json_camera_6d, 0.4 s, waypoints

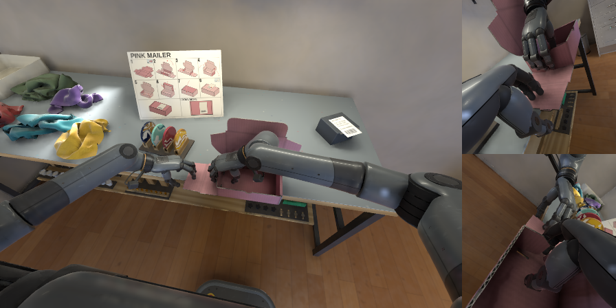R -24 92 680, -8 63 77, -98 -18 4, 50, tips 17 14 124, 27 80 125, 6 80 124, -16 80 121. L -174 96 700, 34 64 69, -86 51 -5, 49, tips 17 -14 124, 27 -80 125, 6 -80 123, -13 -40 67. Base. Head 10 50. Camera 609, 0 -64 -77
{"right": {"position": [-0.024, 0.092, 0.680], "rotation": [-0.161, 0.758, -0.632, -0.983, -0.178, 0.037], "gripper": 0.050, "thumb": [0.017, 0.014, 0.124], "index": [0.027, 0.080, 0.125], "middle": [0.006, 0.080, 0.124], "ring": [-0.016, 0.080, 0.121]}, "left": {"position": [-0.174, 0.096, 0.700], "rotation": [0.388, 0.569, -0.726, -0.856, 0.514, -0.055], "gripper": 0.049, "thumb": [0.017, -0.014, 0.124], "index": [0.027, -0.080, 0.125], "middle": [0.006, -0.080, 0.123], "ring": [-0.013, -0.040, 0.067]}, "base": [0.000, 0.000, 0.000], "head": [0.174, 0.874]}

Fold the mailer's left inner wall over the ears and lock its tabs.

{"right": {"position": [0.015, 0.100, 0.681], "rotation": [-0.162, 0.754, -0.637, -0.984, -0.173, 0.045], "gripper": 0.050, "thumb": [0.017, 0.014, 0.124], "index": [0.027, 0.080, 0.125], "middle": [0.006, 0.080, 0.124], "ring": [-0.016, 0.080, 0.121]}, "left": {"position": [-0.175, 0.100, 0.703], "rotation": [0.391, 0.561, -0.729, -0.858, 0.509, -0.068], "gripper": 0.050, "thumb": [0.017, -0.014, 0.124], "index": [0.026, -0.080, 0.125], "middle": [0.006, -0.081, 0.125], "ring": [-0.013, -0.040, 0.067]}, "base": [0.000, 0.000, 0.000], "head": [0.175, 0.874]}
